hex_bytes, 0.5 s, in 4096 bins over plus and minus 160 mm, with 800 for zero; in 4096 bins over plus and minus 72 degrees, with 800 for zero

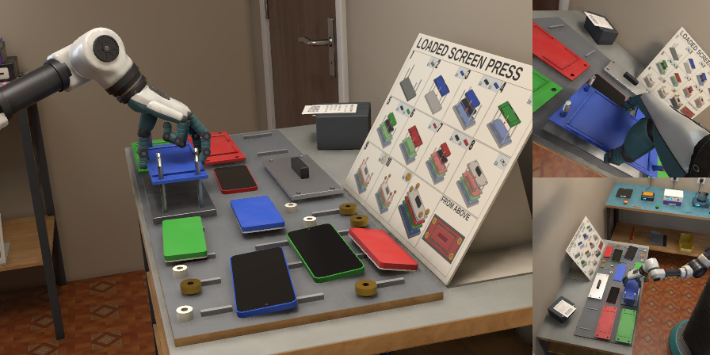R -189 381 1276, -1 100 0, 97 1 23, 84, tips 15 -2 125, 23 97 126, 6 97 126, -10 43 55, -22 42 51. Base. Camera 1327, -2 32 95, 100 7 0

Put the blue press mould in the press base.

7FC802A1080080080046C800800800800800800800800800800800800800800800800800800
